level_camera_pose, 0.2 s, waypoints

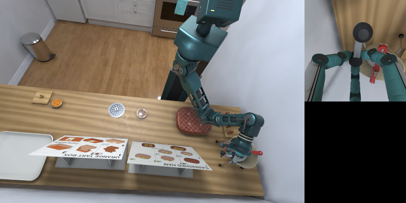R 521 735 74, 20 92 -34, 58 17 80, 18, tips 0 -17 151, 16 9 152, -15 9 151. Base. Camera 980, 10 88 46, 99 -11 0
R630684268520592466558517580018t500500500i500500500m500500500 B500500500

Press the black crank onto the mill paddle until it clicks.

R644686272516597480554508584034t500534476i459476461m540477462
